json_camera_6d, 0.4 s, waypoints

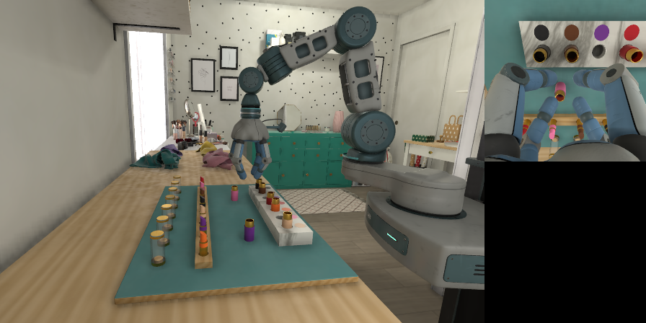R 20 31 763, -2 98 19, -59 14 -80, 38, tips 0 -28 157, 28 0 158, 0 28 158, -28 0 158. Base. Camera 282, 2 -98 -20
{"arm": {"position": [0.020, 0.031, 0.763], "rotation": [0.810, 0.131, -0.571, -0.585, 0.143, -0.798], "gripper": 0.038, "thumb": [0.000, -0.028, 0.157], "index": [0.028, 0.000, 0.158], "middle": [0.000, 0.028, 0.158], "ring": [-0.028, 0.000, 0.158]}, "base": [0.000, 0.000, 0.000]}

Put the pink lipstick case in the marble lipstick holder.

{"arm": {"position": [-0.022, 0.050, 0.770], "rotation": [0.810, 0.134, -0.571, -0.586, 0.143, -0.798], "gripper": 0.038, "thumb": [0.000, -0.029, 0.157], "index": [0.028, 0.000, 0.158], "middle": [0.000, 0.028, 0.158], "ring": [-0.028, 0.000, 0.158]}, "base": [0.000, 0.000, 0.000]}
